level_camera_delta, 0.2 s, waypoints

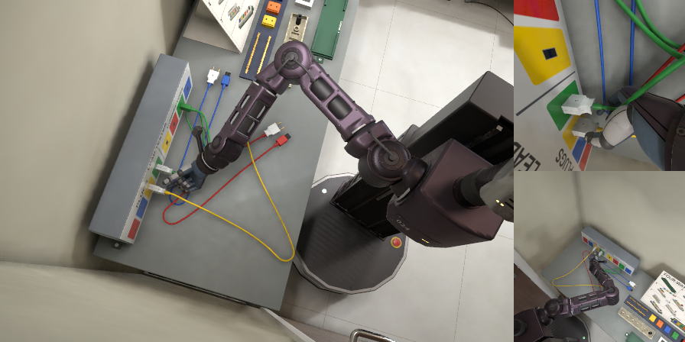R -169 1044 256, -88 6 -47, 7 100 1, 21, tips 13 16 104, 12 62 105, 5 36 60, -8 34 53, -18 33 49. Base. Camera 1915, 6 96 27, 100 -6 0

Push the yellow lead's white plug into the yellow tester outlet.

R536483506505500499498t500502500i500500500m500500501r500500502l500500501 B500500500
